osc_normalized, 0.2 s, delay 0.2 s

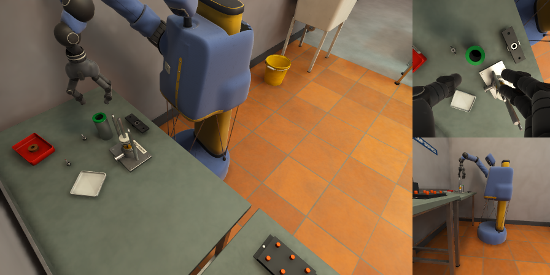R 569 77 1053, 0 1 -100, -91 41 1, 68, tips 0 -46 177, 15 44 178, -15 44 178. Base. Camera 689 932 1697, -42 -50 -76, -79 61 4

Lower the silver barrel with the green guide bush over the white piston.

[0.006, -0.021, -0.211, 0.000, 0.000, 0.000, 0.10, 0.000, 0.000, 0.000, 0.000, 0.000, 0.000, 0.000, 0.000, 0.000, 0.000, 0.000, 0.000]
